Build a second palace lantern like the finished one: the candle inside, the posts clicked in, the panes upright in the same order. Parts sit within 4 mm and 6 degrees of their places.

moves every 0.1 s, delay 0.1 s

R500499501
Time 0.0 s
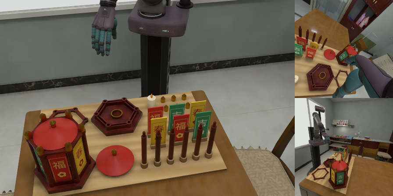C542 R465656502500600500481500402096t515488623i521606624m504606625r487607622l472604602e501563600

hold
Ri501500500r500489501l500498501
Ri502500500m501500500r500458494l502476507
Rm502500500r502436467l506446496
Rm502500500r503448447l507438468
Ri501500500r502476454l504461454
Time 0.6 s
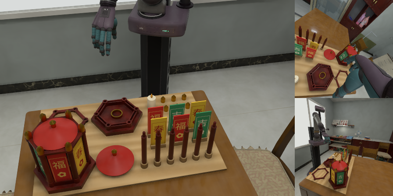C542 R465656502500600500481500402096t515488623i523605624m505606625r488565615l474579609e501563600

Rr501496475l502487462
Rr500500493l500501484
Rl501500495
R499498501r500500498
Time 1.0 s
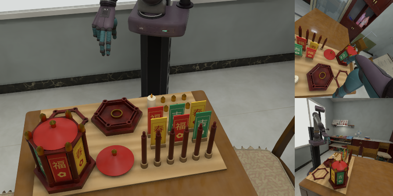C542 R465656502500600500481500402096t515488623i524605624m506606625r490540568l478539562e501563600

R499494501l500500498e500495500
R499488501e500488500
R500481502l500500499e500480500
R500475502e500475500
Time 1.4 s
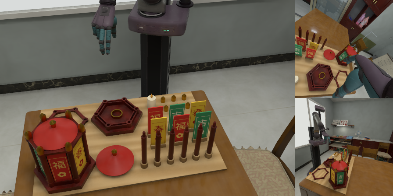C542 R465654502500600500481500402096t515488623i524605624m506606625r490540566l478539560e501562600

R500469501e501472502
R500466501e501472503
R500467501e501472502
R500469501e500472501
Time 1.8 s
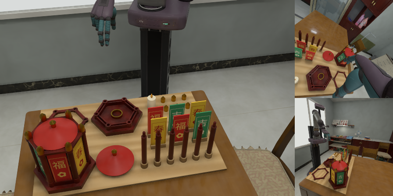C542 R465644502500600500481500402096t515488623i524605624m506606625r490540566l478539560e502554600

R500472501e500472500
R500472501e500472500
R500473502e500472499
R500472502e500471500
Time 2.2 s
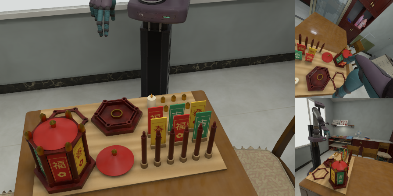C542 R465635502500600500481500402096t515488623i524605624m506606625r490540566l478539560e502545601

R500471502e500471500
R499470501e500471500
R499470501e500471500
R499470501e500471500
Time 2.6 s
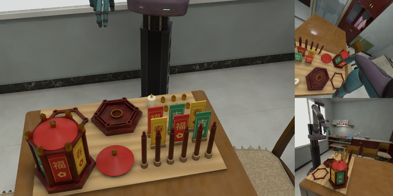C542 R465626502500600500481500402096t515488623i524605624m506606625r490540566l478539560e502536601

R500472501e500471500
R500471501e500471500
R500472501e500471500
R500471501e500471500
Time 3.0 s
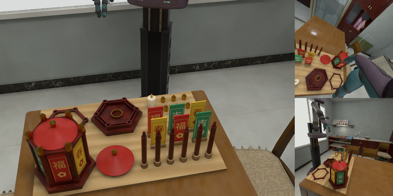C542 R465617502500600500481500402096t515488623i524605624m506606625r490540566l478539560e502527601

R500471502e500471500
R500473502e500471499
R499477502e499471497
R499483501e499478497
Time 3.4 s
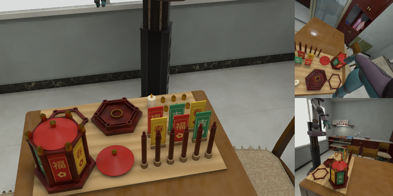C542 R465608502500600500481500402096t515488623i524605624m506606625r490540566l478539560e502517601

hold
hold
hold
hold
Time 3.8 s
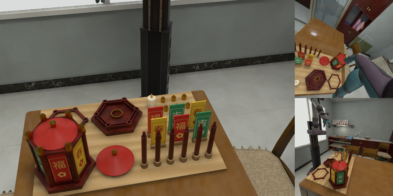C542 R465605502500600500481500402096t515488623i524605624m506606625r490540566l478539560e501512600

B500499501
B503493508
B508482520
B515469535
R495500500 B521458548
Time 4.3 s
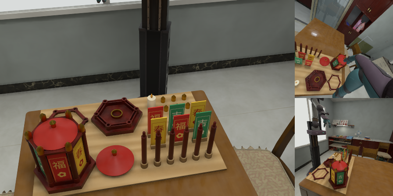C542 R466605501500600500484500401096t515488623i524605624m506606625r490540566l478539560e499512599

B526450558
B529446563
B529445565
B528447563
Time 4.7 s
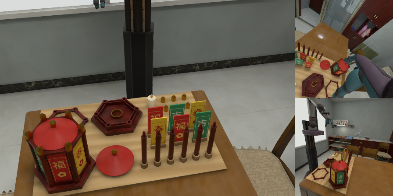C542 R464605489500600500499500400096t515488623i524605624m506606625r490540566l478539560e482512591

B525451557
B521459547
B515470535
B508483521
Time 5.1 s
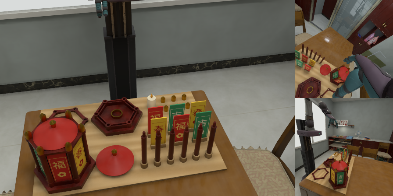C542 R465605475500600500516500401096t515488623i524605624m506606625r490540566l478539560e466512580

hold
hold
hold
hold
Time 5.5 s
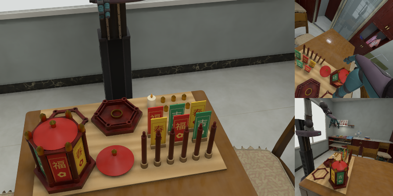C542 R466605473500600500520500402096t515488623i524605624m506606625r490540566l478539560e463512578

hold
hold
hold
hold
